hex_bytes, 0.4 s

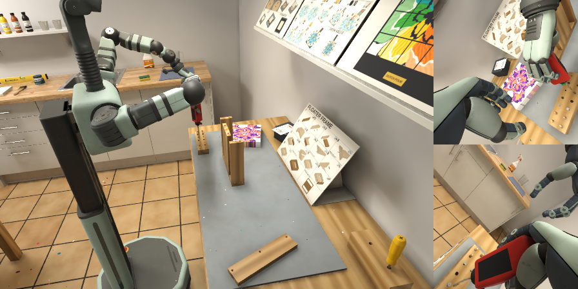R -159 585 1286, -4 99 14, -14 -14 98, 25, tips -17 18 97, 18 51 103, 6 61 105, -12 61 102. L -179 506 1396, 0 100 0, -98 0 21, 36, tips 13 -15 104, 17 -63 106, 4 -63 105, -11 -63 102. Base. Camera 816, -3 53 85, 100 7 0

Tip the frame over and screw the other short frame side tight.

82B80B87C7F47F780ADF78008008008008008008008008008008008008008008008008008008DE800800800800800800800800800800800800800800800
